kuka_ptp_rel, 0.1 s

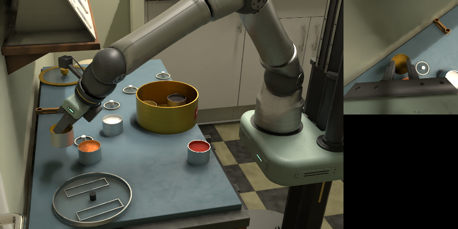R joints -37 36 -22 83 -26 43 71, 690 153 930, 52 -33 -79, -54 -84 0, 29. Torso joints 394. Base. Camera 638 1080 1452, -20 -86 -48, -98 22 2

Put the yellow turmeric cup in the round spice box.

PTP_REL {A1 -2.01, A2 -1.98, A3 -1.23, A4 2.03, A5 -0.73, A6 1.52, A7 2.55}
GRIP(31.9)
